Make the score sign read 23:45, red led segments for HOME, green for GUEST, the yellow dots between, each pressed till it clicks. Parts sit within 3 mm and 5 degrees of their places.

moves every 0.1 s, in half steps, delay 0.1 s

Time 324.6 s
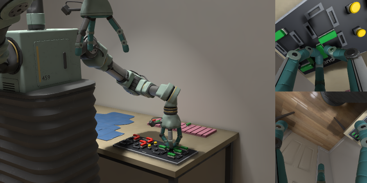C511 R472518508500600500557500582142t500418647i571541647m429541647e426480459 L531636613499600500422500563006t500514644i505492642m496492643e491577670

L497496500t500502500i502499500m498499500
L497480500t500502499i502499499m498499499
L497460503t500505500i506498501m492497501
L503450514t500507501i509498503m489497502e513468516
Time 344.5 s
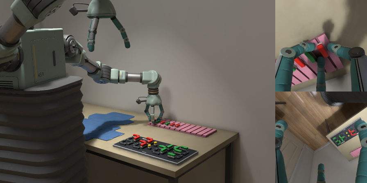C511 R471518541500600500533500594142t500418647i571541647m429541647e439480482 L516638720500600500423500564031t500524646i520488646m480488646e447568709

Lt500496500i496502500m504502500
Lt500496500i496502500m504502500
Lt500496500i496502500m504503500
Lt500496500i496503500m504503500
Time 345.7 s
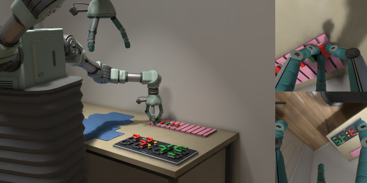C511 R471518541500600500533500594142t500418647i571541647m429541647e439480482 L516638720500600500423500564007t500517646i505494645m492494643e447568710

Li465525458m535522461
L497502500i464525455
L497508500t500465473
hold
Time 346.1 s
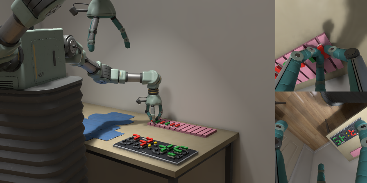C511 R471518541500600500533500594142t500418647i571541647m429541647e439480482 L516638720500600500423500564004t500515645i503494644m494494642e447568709

L497498497t500465474
L497488497
L497474497
L499458499
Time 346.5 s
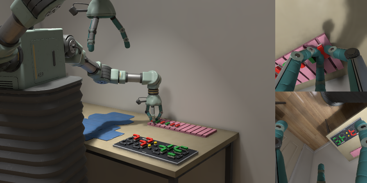C511 R471518541500600500533500594142t500418647i571541647m429541647e439480482 L516638720500600500423500564004t500515645i503494644m494494642e447568709

L497450500
L496460499
hold
hold
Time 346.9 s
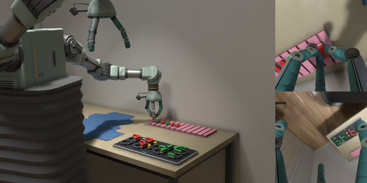C511 R471518541500600500533500594142t500418647i571541647m429541647e439481482 L516631720500600500423500564004t500515645i503494644m494494642e446564712

hold
L497496500
hold
L493488490500504500500
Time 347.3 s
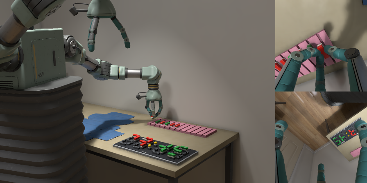C511 R471518541500600500533500594142t500418647i571541647m429541647e439481482 L516631720500600500423500564004t500515645i503494644m494494642e446564712

L485478473499514499500e489500506
L472470440500534500500
L457470402500558500500
L443478368500578500500e460502514
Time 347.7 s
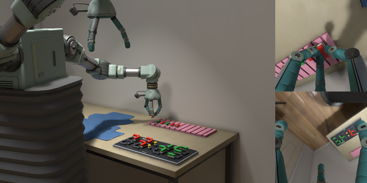C511 R471518541500600500533500594142t500418647i571541647m429541647e439481482 L514628715500600500430500572004t500515645i503494644m494494642e444563713

L433488347500590500500e465510507
L429494337499596499500e476518498
L428496335499598501500e492520491
L429496334499598501500e507524484
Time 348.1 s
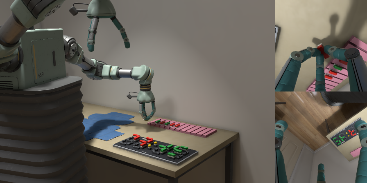C511 R471518541500600500533500594142t500418647i571541647m429541647e439481482 L504627691500600500473500596004t500515645i503494644m494494642e438564715

L429498334499598501500e523530478
L430498335499598501500e536536468
L429498337499598501500e546546455
L436500350499590501500e548554447
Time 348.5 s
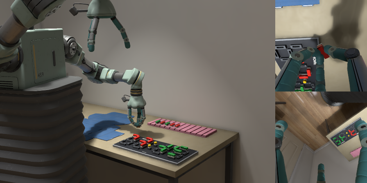C511 R471518541500600500533500594142t500418647i571541647m429541647e439481482 L492627664500600500528500596004t500515645i503494644m494494642e440568712

L446504374499576499500e541558442
L461510409499554499500e527550451
L476512448499532499500
L487510476
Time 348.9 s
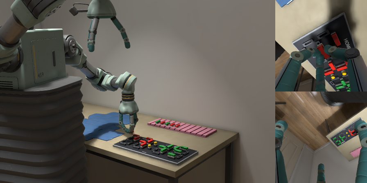C511 R471518541500600500533500594142t500418647i571541647m429541647e439481482 L484628644500600500565500576004t500515645i503494644m494494642e446577704

L493506493499504501500
L496502499
hold
hold
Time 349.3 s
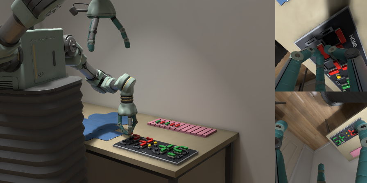C511 R471518541500600500533500594142t500418647i571541647m429541647e440480482 L483629643500600500568501574004t500515645i503494644m494494642e446579702

hold
L499506499
L499514499
L499522499
L499520499501502499500
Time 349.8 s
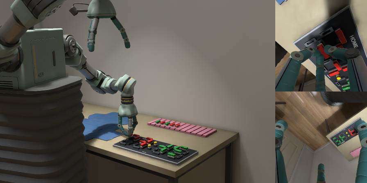C511 R471518541500600500533500594142t500418647i571541647m429541647e439480482 L483631643499600499568501574004t500515645i503494644m494494642e446580701

L497518500
L497514500
L496512499500500500500
L499510499
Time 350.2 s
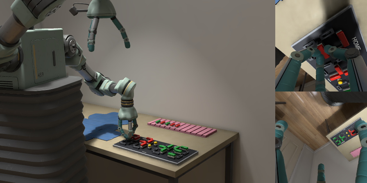C511 R471518541500600500533500594142t500418647i571541647m429541647e439480482 L483634643500600500568500573004t500515645i503494644m494494642e444582700

L499506499
hold
hold
L499508499e493514490
L497520500
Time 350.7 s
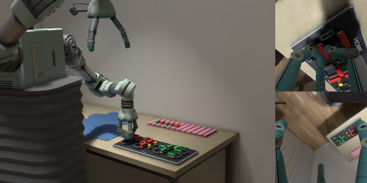C511 R471518541500600500533500594142t500418647i571541647m429541647e440480482 L483636643500600500568500573004t500515645i503494644m494494642e443583700

L497528500
L497536500
L497536500
L496532499i464525456
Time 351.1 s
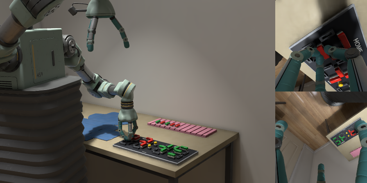C511 R470518541500600500533500594142t500418647i571541647m429541647e440480482 L484636643501600500568500573004t500514644i503493644m494493642e442585699

L496518499
L496504499
L496496499
L496492499
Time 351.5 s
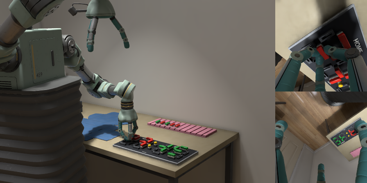C511 R471518541500600500533500594142t500418647i571541647m429541647e440481482 L484637643501600500568499573004t500514644i503493644m495493642e442585699

hold
hold
hold
L497494497
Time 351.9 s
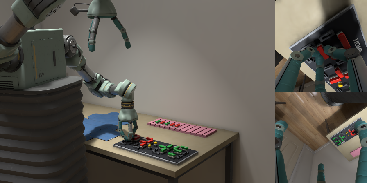C511 R472518541500600500533500594142t500418647i571541647m429541647e440480482 L484636643500600500568500573005t500514644i503493644m494493643e443584700

hold
L497494497
Lt500481489i478516481m520514484
L497496497t500501500i499500500m501500500
Lt500501500i501499500m499499500e499508493
Lt500502500i502499500m498498500
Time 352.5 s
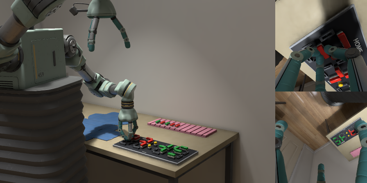C511 R471518541500600500533500594142t500418647i571541647m429541647e439480482 L484636643500600500568501573006t500516645i504493645m494493643e443584700

L497486500t500502499i502499499m498498499
L497468500t500506500i509496500m494497501
L503454509500494500500t500508501i512496501m491497502
L510452521500486500500t500505502m491498503
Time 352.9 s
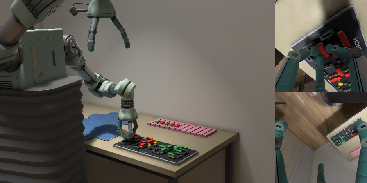C511 R471518541500600500533500594142t500418647i571541647m429541647e439480482 L483634642500600500568501573014t500520645i508491645m491491643e443583700

L525462551500468500500t500500501i507499501m493499502e505456534
L542474585500446500500i504500501e487454541
L557486615500426500500m497499501e476454544
L567492633500414500500e476456541
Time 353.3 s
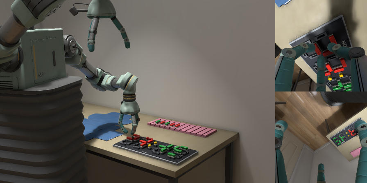C511 R471518541500600500533500594142t500418647i571541647m429541647e439480482 L487628649500600500557501582029t500524646i519488646m482489646e445576705

L571496640501410499500i501500500e481462532
L573496642501408499500e490468524
L573496642501408499500e498474516
L573496642501408499500e510480507
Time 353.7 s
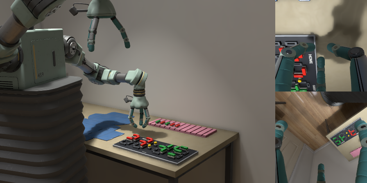C511 R471518541500600500533500594142t500418647i571541647m429541647e439481482 L499628671500600499511501599030t500523646i520488647m480488646e441569711

L573496642501408499500e520486500
L573496642501408499500e533488493
L570500636501412499500e544494485
L564508628501418499500e551500478
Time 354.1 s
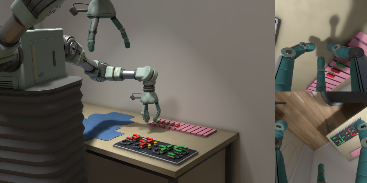C511 R471518541500600500533500594142t500418647i571541647m429541647e439481482 L511628695500600499459500591030t500523646i520488647m480488646e443566712

L550514602501434499500e551508472
L533516571501454499500
L517512537501474499500
hold
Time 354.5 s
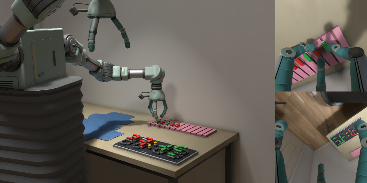C511 R471518541500600500533500594142t500418647i571541647m429541647e439480482 L521630713500600499426501568030t500523646i520488647m480488646e450566709

hold
hold
hold
hold
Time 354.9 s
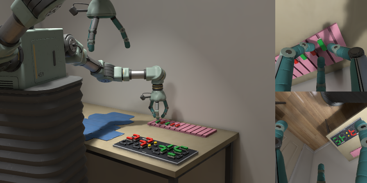C511 R471518541500600500533500594142t500418647i571541647m429541647e439480482 L522631715500600500423500564030t500523646i520488647m480488646e452566708

L499514499500502500500
L500530497
L499538496
L499530499
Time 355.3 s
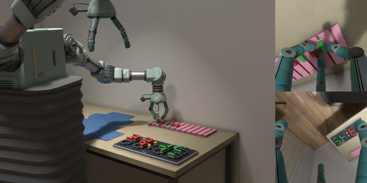C511 R471518541500600500533500594142t500418647i571541647m429541647e439480482 L522634715500600500423500564030t500523646i520488647m480488646e452568707

L497516497
hold
hold
hold
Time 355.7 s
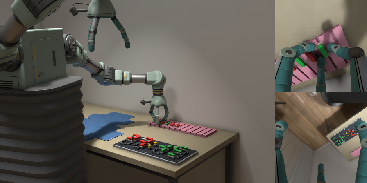C511 R471518541500600500533500594142t500418647i571541647m429541647e439480482 L522638715500600500424500564030t500523646i520488647m480488646e453570705

L497496500t500497500i496502500m503502500
Lt500496500i496503500m504503500
Lt500496500i496503500
Lt500496500i495503500m504503500
Lt500496500i495503500m504502500
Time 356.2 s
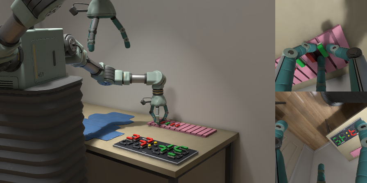C511 R471518541500600500533500594142t500418647i571541647m429541647e439480482 L522638715500600500423500564023t500520646i517490647m483490647e453570705

Lt500496500i495503500m504502500
Lt500501500i499501500m505503500
Lm505503500
Lm505503499
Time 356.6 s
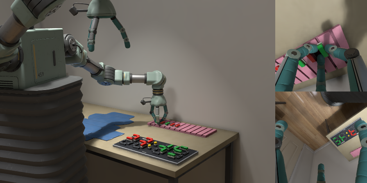C511 R471518541500600500533500594142t500418647i571541647m429541647e439480482 L522638715500600500423500564017t500518647i513492648m486492647e453570705

Lt500498500i497502499m502501499
Lt500482492i479512487m518511487
Lt500469480i464521468m533520469
Lt500462470i461524455m539525455
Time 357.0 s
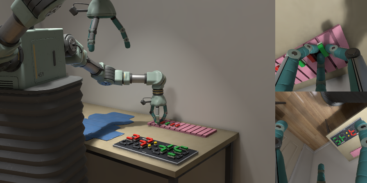C511 R471518541500600500533500594142t500418647i571541647m429541647e439480482 L522638715500600500423500564010t500517647i509494646m491493646e453570705

L497502497t500463471m536523457
L496508499t500464473i465524458m535524458
Lt500465474
L497498500
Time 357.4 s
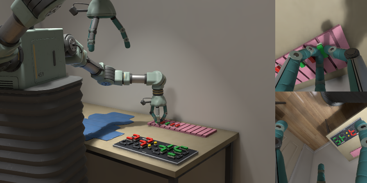C511 R471518541500600500533500594142t500418647i571541647m429541647e439480482 L522638715500600500423500564004t500515645i505494644m495493643e453570705

L496488499
L496476499
L497460500
L497450500
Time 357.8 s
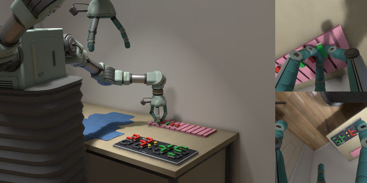C511 R471518541500600500533500594142t500418647i571541647m429541647e439480482 L522637715500600500424500564004t500515645i505494644m495493643e452570706

L496458499
hold
hold
L499496499
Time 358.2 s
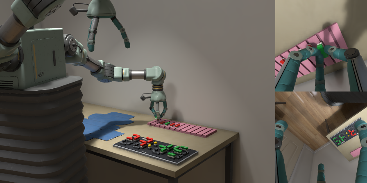C511 R471518541500600500533500594142t500418647i571541647m429541647e439480482 L522631715501600500424500564004t500515645i505494644m495493643e452566708

hold
hold
hold
L497484480
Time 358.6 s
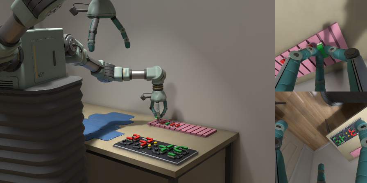C511 R471518541500600500533500594142t500418647i571541647m429541647e439480482 L523631715500600500423500564004t500515645i505494644m496493643e452566708

L502472456
L509468415
L515472378e524514479
L518482347e537526463
